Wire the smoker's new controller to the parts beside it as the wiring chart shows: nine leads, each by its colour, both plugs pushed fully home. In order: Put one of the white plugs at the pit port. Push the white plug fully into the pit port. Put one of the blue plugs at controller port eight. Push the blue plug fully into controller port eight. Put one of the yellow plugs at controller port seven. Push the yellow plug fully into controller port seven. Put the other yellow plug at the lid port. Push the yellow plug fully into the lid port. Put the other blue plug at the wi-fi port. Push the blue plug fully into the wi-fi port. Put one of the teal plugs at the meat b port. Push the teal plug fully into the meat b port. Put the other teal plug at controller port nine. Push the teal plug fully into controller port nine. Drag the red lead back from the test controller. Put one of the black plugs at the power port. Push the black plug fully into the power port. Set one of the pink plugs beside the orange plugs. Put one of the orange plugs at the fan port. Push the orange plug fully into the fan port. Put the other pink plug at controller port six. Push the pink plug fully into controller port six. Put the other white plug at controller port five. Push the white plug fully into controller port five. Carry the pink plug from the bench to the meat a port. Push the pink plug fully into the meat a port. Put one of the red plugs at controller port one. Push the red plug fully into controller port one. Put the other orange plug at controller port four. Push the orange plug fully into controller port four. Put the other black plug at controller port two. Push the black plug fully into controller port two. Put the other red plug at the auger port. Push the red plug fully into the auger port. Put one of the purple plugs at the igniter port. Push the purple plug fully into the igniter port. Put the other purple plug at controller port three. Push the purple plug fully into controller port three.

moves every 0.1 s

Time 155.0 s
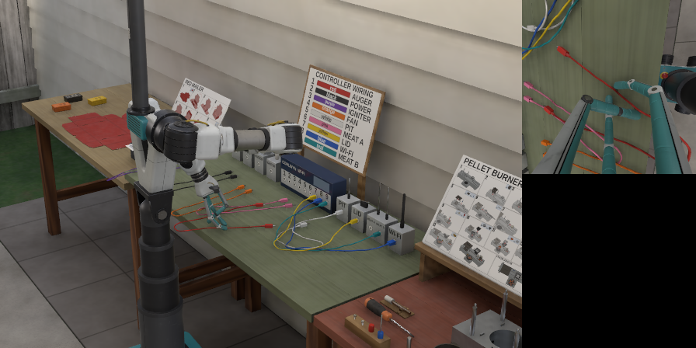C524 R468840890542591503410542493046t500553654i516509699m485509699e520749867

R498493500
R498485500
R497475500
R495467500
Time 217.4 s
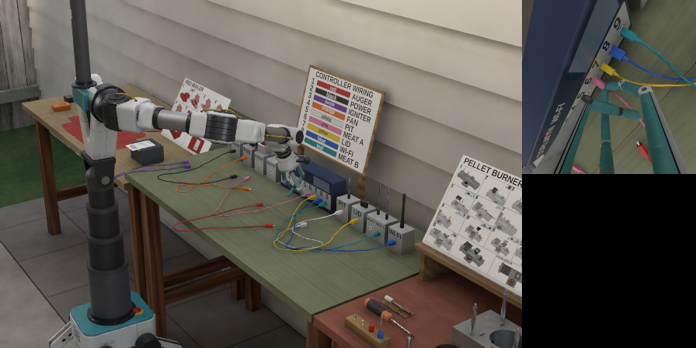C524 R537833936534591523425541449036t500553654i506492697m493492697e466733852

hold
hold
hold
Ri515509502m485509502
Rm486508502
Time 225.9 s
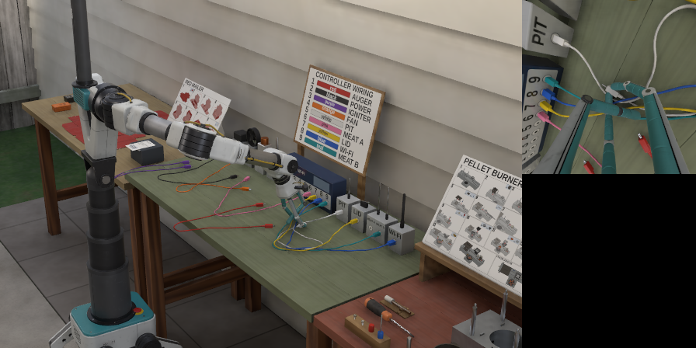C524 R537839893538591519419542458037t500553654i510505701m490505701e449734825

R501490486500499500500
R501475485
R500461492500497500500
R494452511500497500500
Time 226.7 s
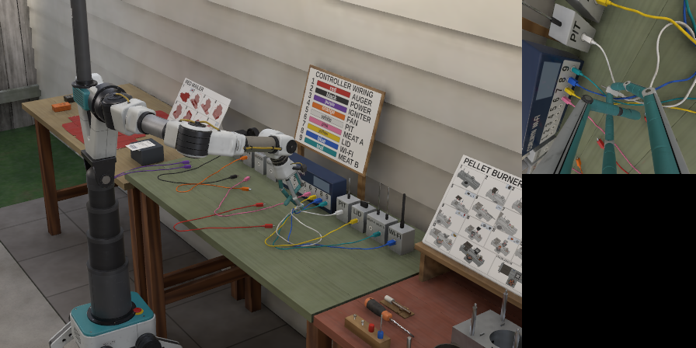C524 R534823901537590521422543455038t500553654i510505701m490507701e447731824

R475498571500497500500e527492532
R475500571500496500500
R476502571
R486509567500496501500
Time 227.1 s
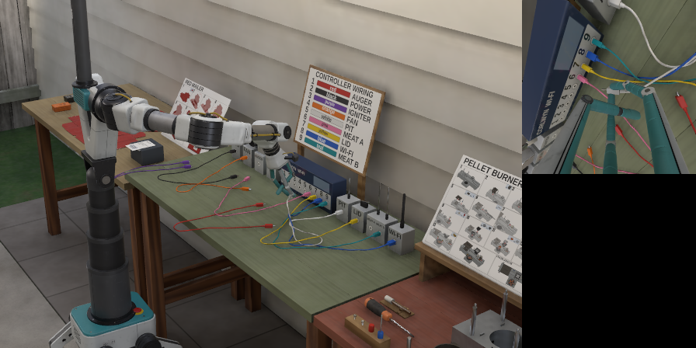C524 R526823923536591523423542452039t500553654i510503701m491511701e456728834

R498516562
R511521549500497500500
R520521537
R521515524501498499500e514507529
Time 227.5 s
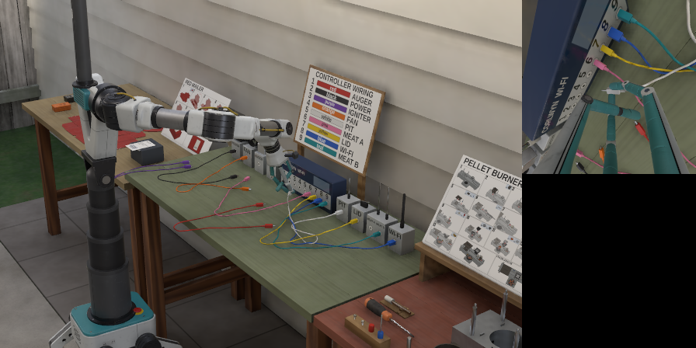C524 R528828940535591523424542449039t500553654i509502701m491512701e465730849

R518509516
R512503509
hold
hold
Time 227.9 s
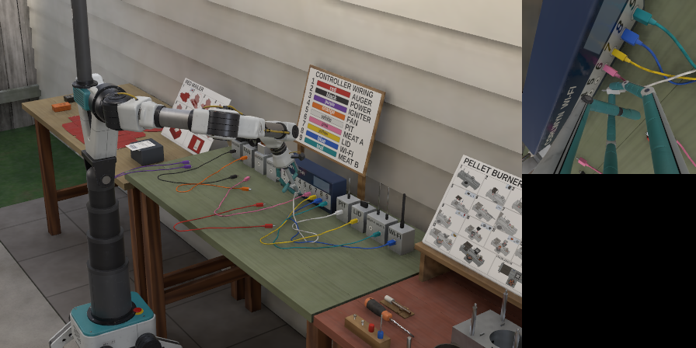C524 R533831944535591524425542449039t500553654i509502701m492512701e467730854

hold
R498499501
hold
hold
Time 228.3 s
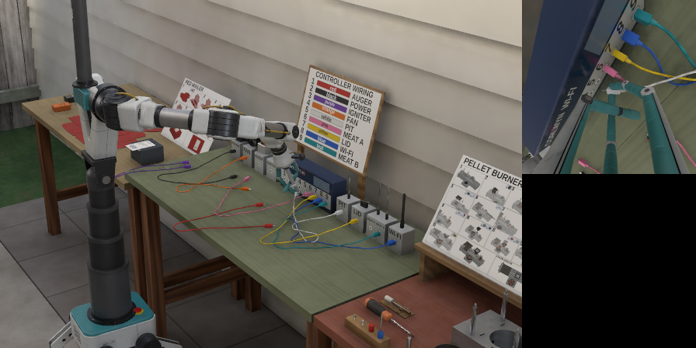C524 R533831944535590525425543449039t500553654i509502701m492512701e467730855

hold
hold
hold
hold
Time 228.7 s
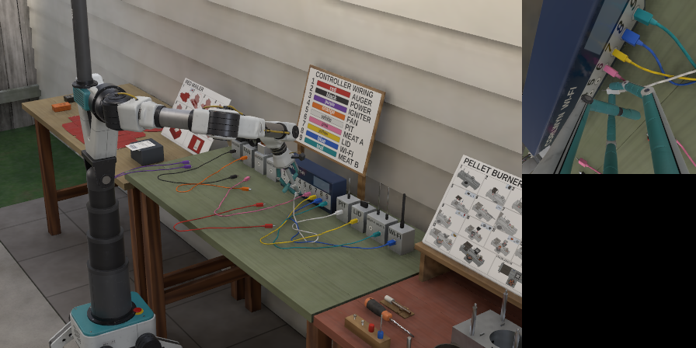C524 R533831944535590525425543449039t500553654i509502701m492512701e467730855

hold
hold
hold
hold
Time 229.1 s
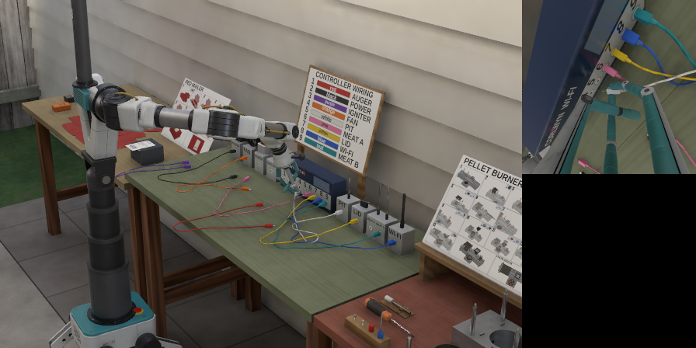C524 R533831944535590525425543449039t500553654i509502700m492512701e467730855

hold
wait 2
R494498500499493500500
R489497501499485500500
R482498504499479500500
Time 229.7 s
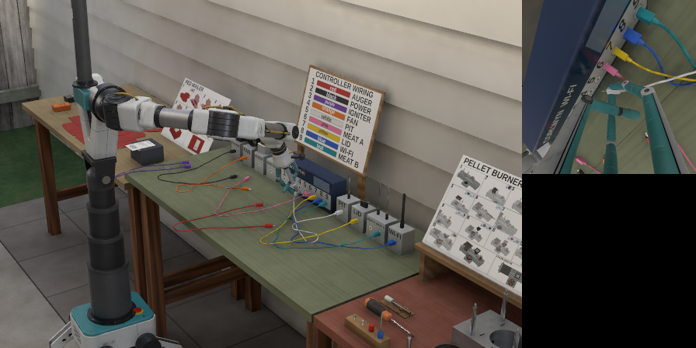C524 R532831944533591526428542445039t500553654i509502700m492512701e467731854

R477498507500476500500
R475499512500475500500
R475499517501475500500
R476501519500476500500
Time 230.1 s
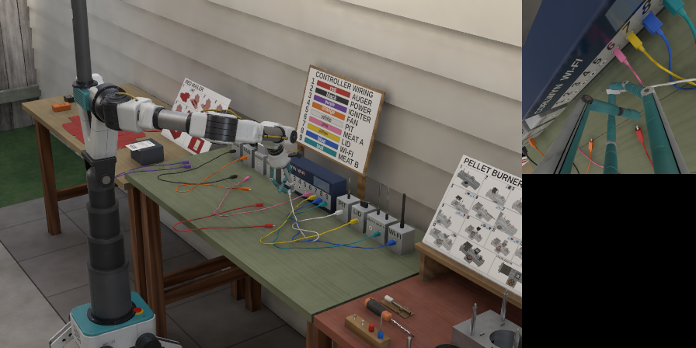C524 R525831947526591533445542428039t500553654i509502700m492512701e466733851

R477502521500478500500
R478504522500484500500
R478507521
R479512519
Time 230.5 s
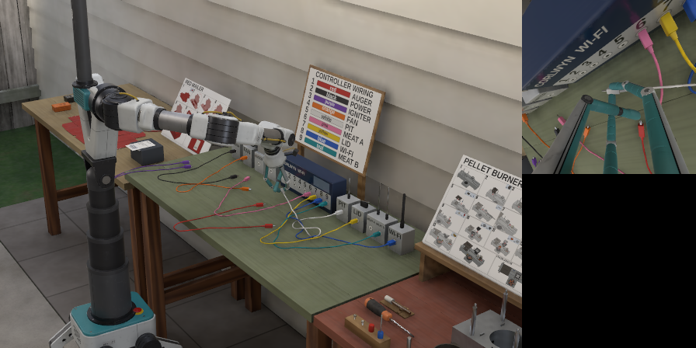C524 R518833954519591537460542418039t500553654i509502700m492512701e466735853

R482516516
R486517512e504504510
R491515507e503505508
hold
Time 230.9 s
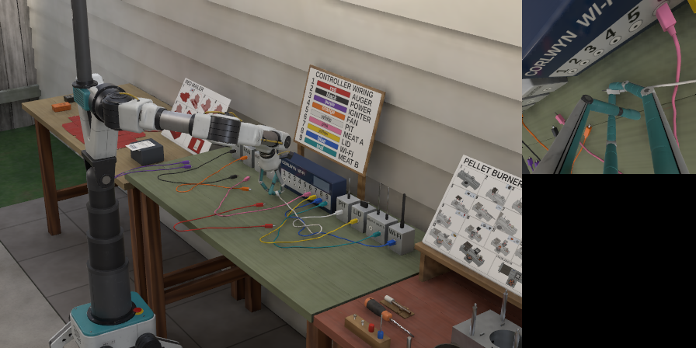C524 R513838958518591538461542418039t500553654i509502700m492513701e468736856

hold
R498501500
hold
R498500500
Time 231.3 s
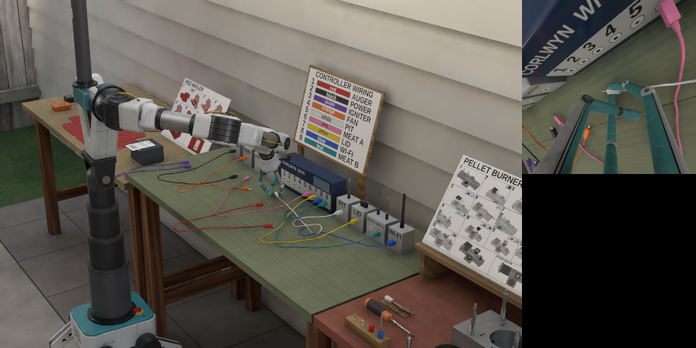C524 R513839958518591538461542418039t500553654i509501700m492512701e468736856

hold
hold
hold
hold
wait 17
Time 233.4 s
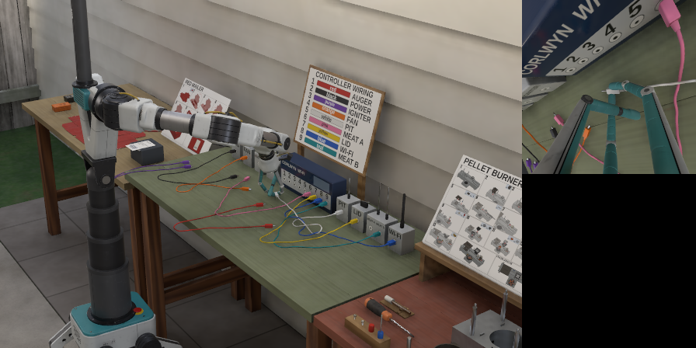C524 R513839958518591538461542418038t500553654i509501700m492512701e468736856

hold
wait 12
R499499500500507500500
R499499500500513500500
R499498499500519500500
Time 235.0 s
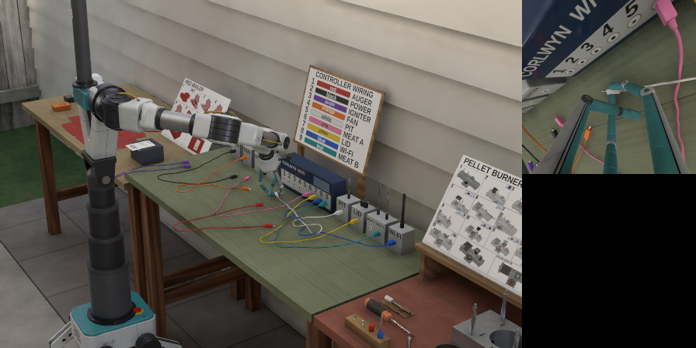C524 R513839958520591537456542420038t500553654i509501700m492512701e468736857

R500498498500522500500
R501498498500523499500
R502498497500523499500
R502499497500523499500
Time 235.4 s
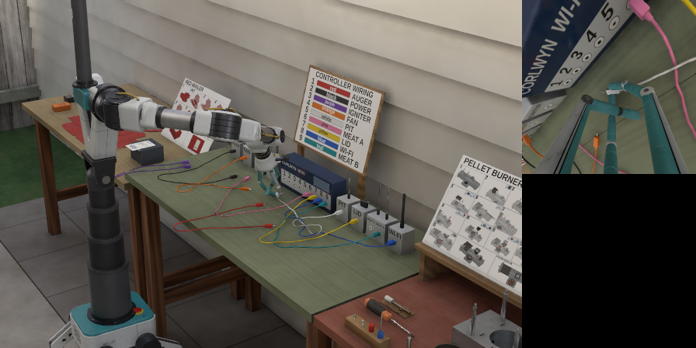C524 R514839957528591531439542433038t500553654i508500700m492513701e468733858

R502499497500523500500i486504497
R502500497500523500500i487505497m514491495e504495512
R502500498500522500500m511492496
R501501498499522500500
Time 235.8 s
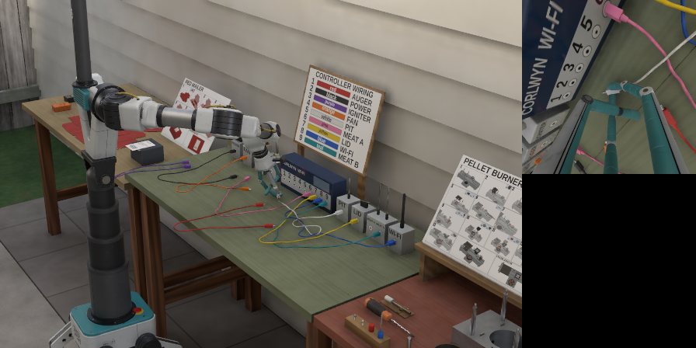C524 R516839955535591524425542450038t500553654i507499700m492513701e470732862

R500501499499521500500
R500501499499516500500
R500501500
hold
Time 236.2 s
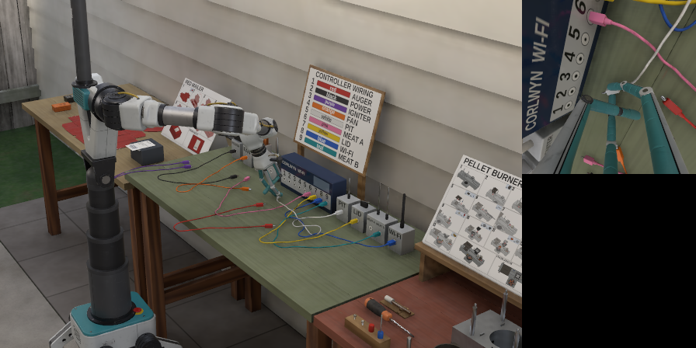C524 R516839955538591517416542464037t500553654i506499700m491513701e471731866

R500501500500502499500
hold
R499501500
hold
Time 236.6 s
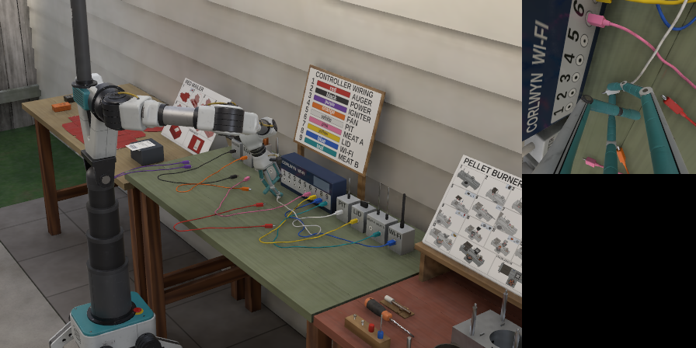C524 R516839955539591516416542466037t500553654i506499700m491513701e471731866

hold
Ri505503499m495503500
Rm493504500
hold
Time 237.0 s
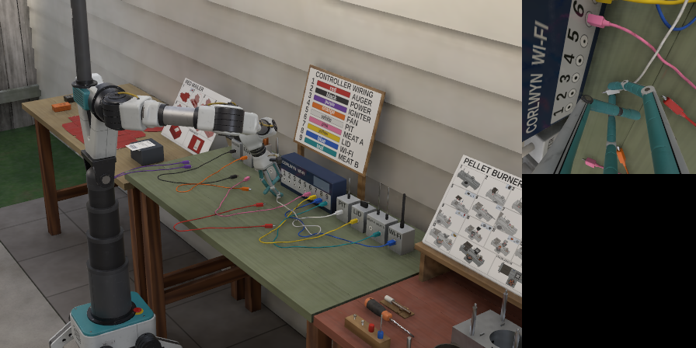C524 R517839954539591516416542466040t500553654i510500698m490513700e471732866

Ri504505499m491506501
Ri505506500m490507503
Ri506507501m492506503
Ri509508502m496504502
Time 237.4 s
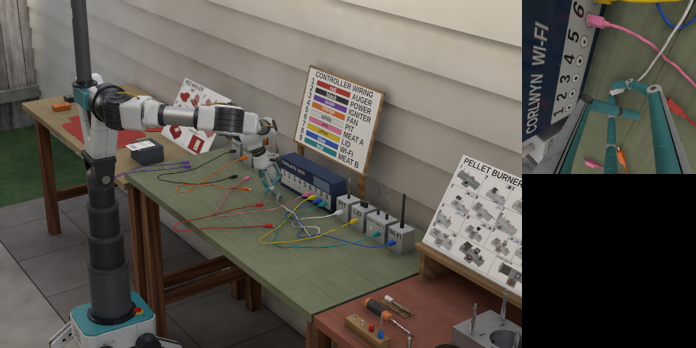C524 R517839954539590516416543466047t500553654i516505698m487515700e471731866

Ri509507503m499503502
Ri506502503m501503502
Ri501497502m502502502
Ri495493500m502503502
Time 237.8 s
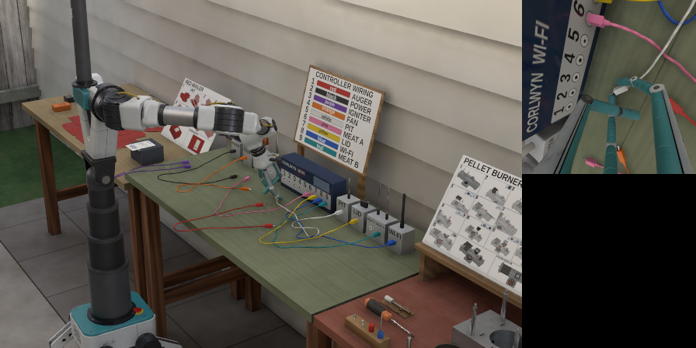C524 R516839955539591516416543466052t500553654i524509702m489514701e471731866

Ri494496499m500504502
Ri496499498m499505501
Rm496505501
Rm494506500
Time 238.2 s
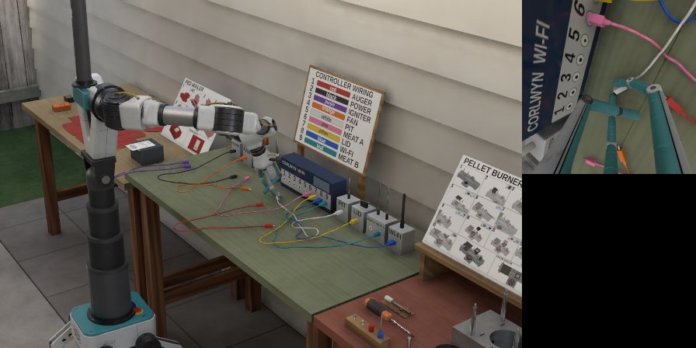C524 R516839955539591516416543466047t500553654i518505700m489515702e471731866

Rm493506501
Rm493507501
Rm493507502
hold
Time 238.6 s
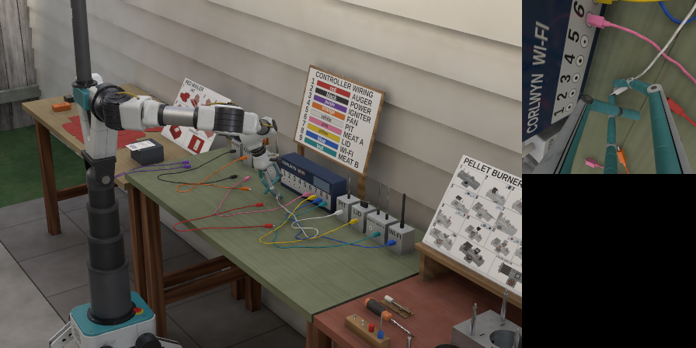C524 R517839954539590516416543466049t500553654i518505700m487515701e471731866

R498500500m495506502
R498499500m497505502
R498497500m498504502
R498495500m500503502
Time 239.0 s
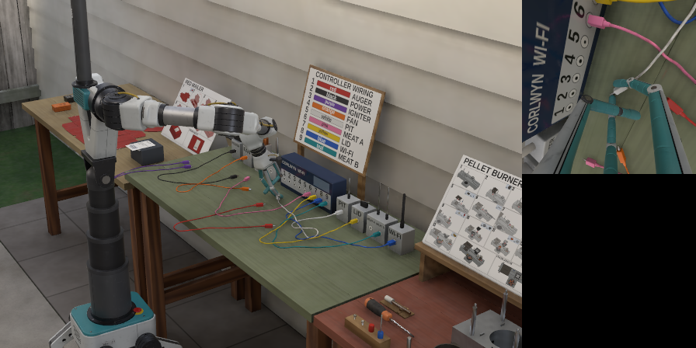C524 R517839954539590516416543466049t500553654i518505700m487516701e471731866

R498492500m500502502
R498490500m501501501
R498489499500499500500i500501500m500498499
R499490497500496500500i499503500m497495498
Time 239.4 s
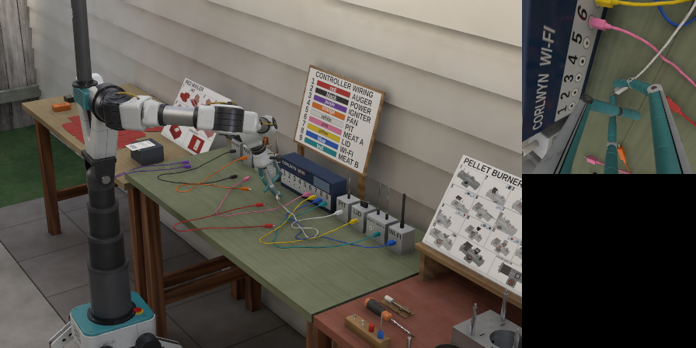C524 R516837954539591516416542466049t500553654i518506700m487517703e471730865

R499491495500489500500i499503500m495495499
R500492493500482500500i499503500m497496498
R500493492500477500500
R500494491500475500500m500498499
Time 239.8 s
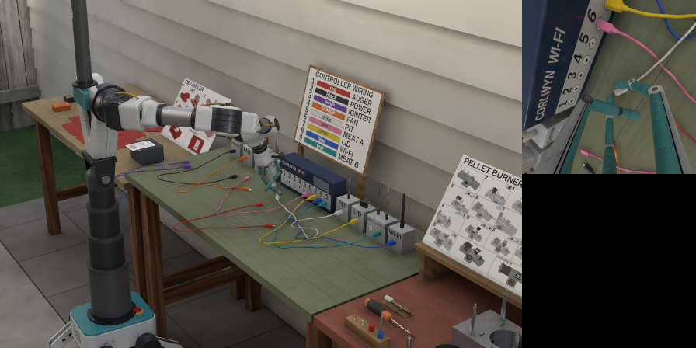C524 R516834953536591521422542454049t500553654i517509700m484511700e469730859

R500495491500474500500
R500495491500474500500m499499500
R501496490500474500500e491506479
R501496491500474500500e492507482
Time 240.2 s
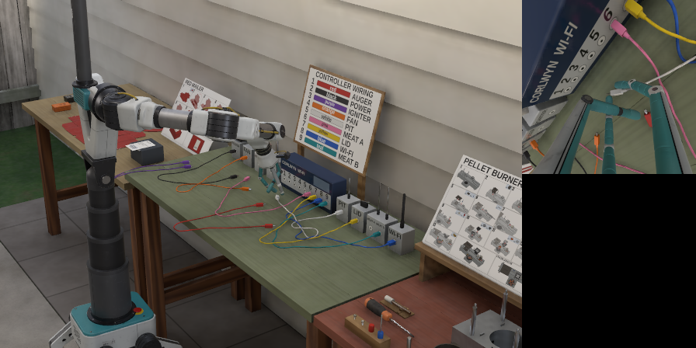C524 R516833950529591530438541434049t500553654i517509700m483510700e466731852

R501496491500474500500e492508483
R501497491500473500500e493510485
R501498490501473500500e493511486
R501498490501473500500
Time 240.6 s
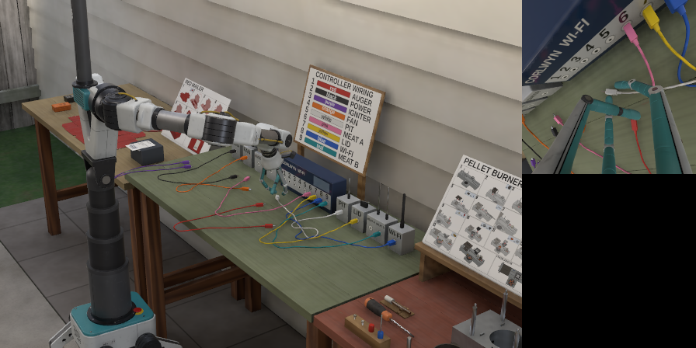C524 R516833948519591536458541419049t500553654i517509700m483510700e464733848

R501498491501474500500
R501498492501474499500
R500499493500476499500
R500498494500480499500
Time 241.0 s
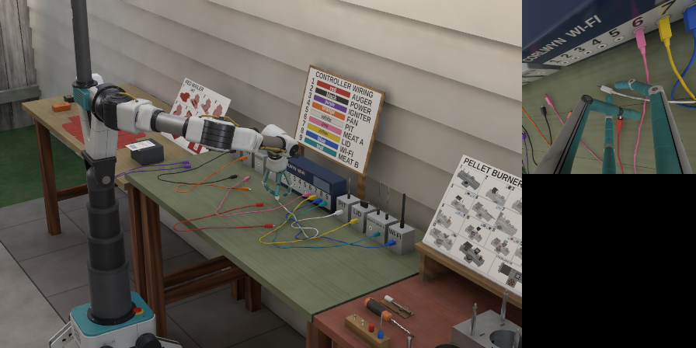C524 R516833945508591541482542411049t500553654i517509700m483510700e463737846

R499498495500486500500
hold
hold
hold
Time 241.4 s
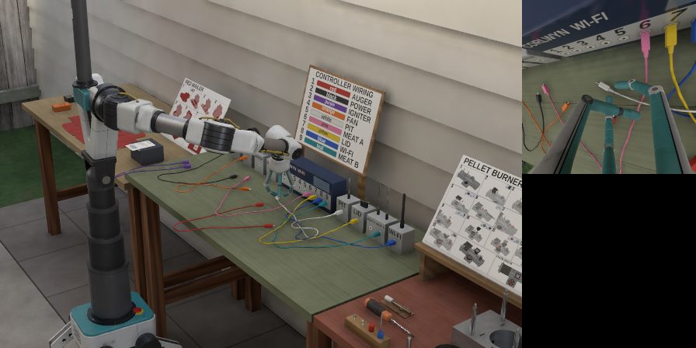C524 R516833944503591542493542409049t500553654i517509700m483510700e463738846

hold
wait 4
R496501507500496500500
R493505513500493500500
R491511517501491500500
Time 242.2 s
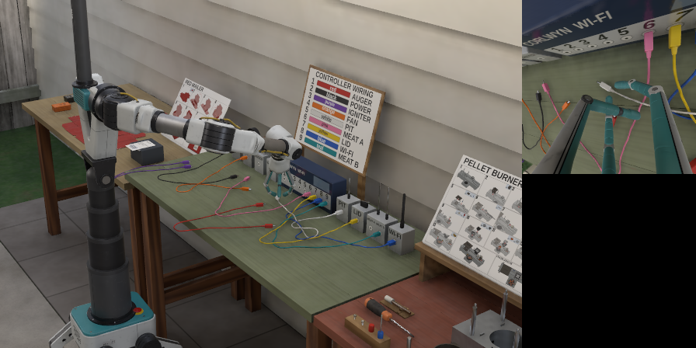C524 R516833945502591542496542409049t500553654i517509700m483510700e464738847

R491516516501492500500
R493516510
R496512505500497499500
R498507502
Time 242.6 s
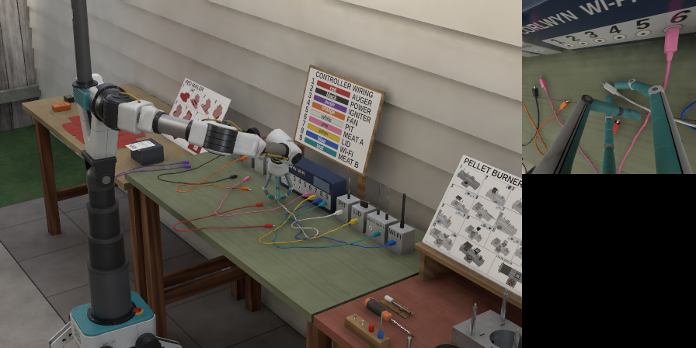C524 R514838949499591542502542409049t500553654i517509700m483510700e465741850

hold
hold
hold
R498499501
hold
